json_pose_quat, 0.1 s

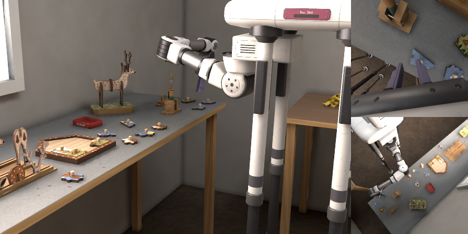R 575 -426 950, 16 13 -98, 64 -77 0, 30. Base. Camera -262 1587 1385, 42 -87 -25, -90 -43 1
{"arm": {"position": [0.575, -0.426, 0.950], "rotation": [0.037, -0.935, -0.339, -0.097], "gripper": 0.030}, "base": [0.000, 0.000, 0.000]}

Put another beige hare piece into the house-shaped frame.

{"arm": {"position": [0.577, -0.482, 0.941], "rotation": [0.025, -0.955, -0.278, -0.097]}}
